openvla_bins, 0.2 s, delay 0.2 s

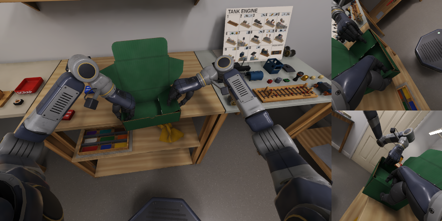R 38 -28 585, -40 66 64, -89 -11 -44, 21, tips 15 22 124, 15 74 126, 6 43 74, -10 40 66, -21 39 59. L -169 30 556, -24 66 72, -95 -2 -30, 0, tips 17 -38 123, 18 -57 124, 6 -45 63, -10 -43 56, -22 -42 51. Base. Camera 1312, 0 -64 -77

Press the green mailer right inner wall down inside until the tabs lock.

127 129 130 135 150 111 52 128 128 128 128 128 128 128 128 128 128 128 128 128 128 128 128 128 128 128 128 128 0 128 128 128 128 128 128 128 128 128 128 128 128 128 128 128 128 128 128
